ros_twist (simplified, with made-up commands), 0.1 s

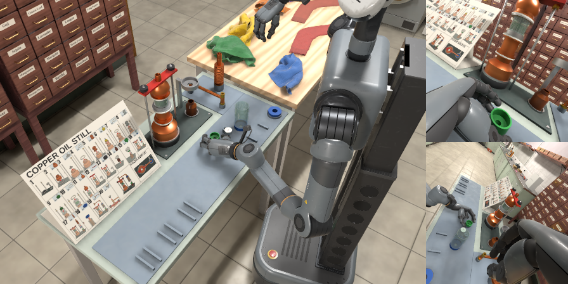R 365 -296 1119, 0 0 -100, 67 74 0, 9, tips 17 34 123, 25 60 124, 6 59 125, -13 40 67. L 472 0 819, 41 -76 -50, -88 -47 -1, 52, tips 17 -12 123, 27 -81 125, 6 -81 125, -13 -40 67. Base. Camera 141 992 1956, 22 -63 -74, -95 -32 0

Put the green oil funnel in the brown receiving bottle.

right_twist: {linear: {x: 0.000, y: 0.000, z: 0.000}, angular: {x: 0.00, y: 0.00, z: 0.00}}
right_gripper: {position: 0.009}
right_thumb: {thumb_x: 0.000, thumb_y: 0.000, thumb_z: 0.000}
right_index: {index_x: 0.000, index_y: 0.000, index_z: 0.000}
right_middle: {middle_x: 0.000, middle_y: 0.000, middle_z: 0.000}
right_ring: {ring_x: 0.000, ring_y: 0.000, ring_z: 0.000}
left_twist: {linear: {x: 0.000, y: 0.000, z: 0.000}, angular: {x: 0.00, y: 0.00, z: 0.00}}
left_gripper: {position: 0.042}
left_thumb: {thumb_x: 0.000, thumb_y: 0.000, thumb_z: 0.000}
left_index: {index_x: 0.000, index_y: 0.000, index_z: 0.000}
left_middle: {middle_x: 0.000, middle_y: 0.000, middle_z: 0.000}
left_ring: {ring_x: 0.000, ring_y: 0.000, ring_z: 0.000}
cmd_vel: {linear: {x: 0.000, y: 0.000}, angular: {z: 0.00}}
